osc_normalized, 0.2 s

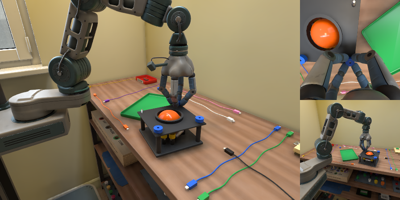R 492 -347 96, 0 0 -100, 81 59 0, 18, tips 0 -18 157, 19 0 157, 0 19 157, -18 0 157. Base. Camera 95 -787 345, 50 78 -38, 83 -55 -3

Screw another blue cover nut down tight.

[-0.001, 0.000, -0.002, 0.008, 0.007, -0.654, 0.96, 0.000, 0.000, 0.000, 0.000, 0.000, 0.000, 0.000, 0.000, 0.000, 0.000, 0.000, 0.000, 0.000, 0.000, 0.000]
